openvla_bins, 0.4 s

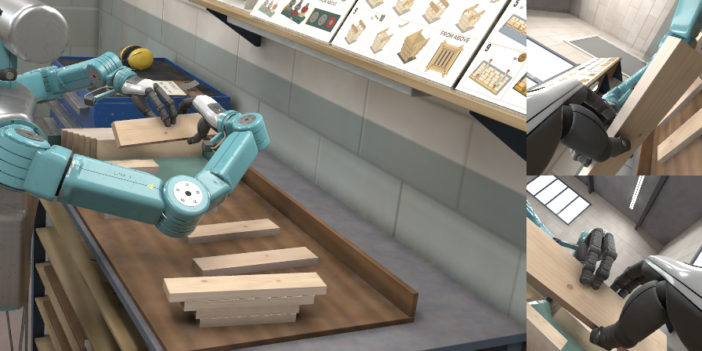R -178 -117 1886, -55 35 76, -31 -93 21, 56, tips 15 11 125, 21 82 125, 4 82 125. L -225 -122 1865, 56 83 3, -54 34 77, 12, tips 15 -31 125, 20 -57 125, 4 -58 126. Base. Camera 696, 10 -95 -31

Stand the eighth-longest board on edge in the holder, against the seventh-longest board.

154 134 81 116 135 123 192 128 121 128 128 134 128 128 134 128 128 128 129 128 128 128 0 128 128 128 128 128 128 128 128 128 128 128 128
